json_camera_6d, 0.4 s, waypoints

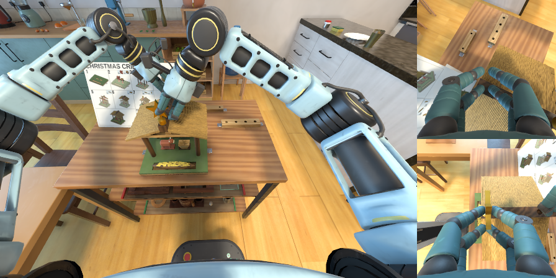R -120 -76 399, -54 52 66, -2 -79 61, 5, tips 19 -8 131, 19 13 131, -19 6 130, -19 -7 130. L -133 -184 514, 48 35 80, 45 69 -57, 5, tips 19 10 131, 19 -11 131, -19 -11 131, -19 11 131. Base. Head -2 50. Camera 537, 0 -64 -77
{"right": {"position": [-0.120, -0.076, 0.399], "rotation": [-0.839, -0.323, -0.438, -0.016, -0.789, 0.614], "gripper": 0.005, "thumb": [0.019, -0.008, 0.131], "index": [0.019, 0.013, 0.131], "middle": [-0.019, 0.006, 0.130], "ring": [-0.019, -0.007, 0.130]}, "left": {"position": [-0.133, -0.184, 0.514], "rotation": [0.749, -0.639, -0.173, 0.453, 0.686, -0.569], "gripper": 0.005, "thumb": [0.019, 0.010, 0.131], "index": [0.019, -0.011, 0.131], "middle": [-0.019, -0.011, 0.131], "ring": [-0.019, 0.011, 0.131]}, "base": [0.000, 0.000, 0.000], "head": [-0.033, 0.874]}

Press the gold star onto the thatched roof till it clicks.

{"right": {"position": [-0.120, -0.076, 0.400], "rotation": [-0.839, -0.324, -0.438, -0.016, -0.789, 0.614], "gripper": 0.027, "thumb": [0.019, -0.020, 0.131], "index": [0.019, 0.021, 0.131], "middle": [-0.019, 0.018, 0.131], "ring": [-0.019, -0.018, 0.131]}, "left": {"position": [-0.133, -0.184, 0.515], "rotation": [0.750, -0.639, -0.173, 0.453, 0.685, -0.570], "gripper": 0.005, "thumb": [0.019, 0.011, 0.131], "index": [0.019, -0.011, 0.131], "middle": [-0.019, -0.011, 0.131], "ring": [-0.019, 0.011, 0.131]}, "base": [0.000, 0.000, 0.000], "head": [-0.033, 0.874]}
